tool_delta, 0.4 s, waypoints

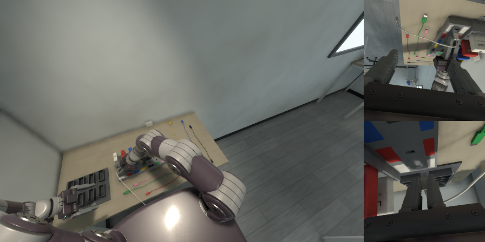R -382 844 316, -65 70 -29, 40 0 -92, 15. L -424 722 152, 55 73 40, -47 -13 88, 94. Base. Camera 915, 0 75 66, 100 0 0

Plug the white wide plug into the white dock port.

R502498500500500500485 L500500500 B500500500
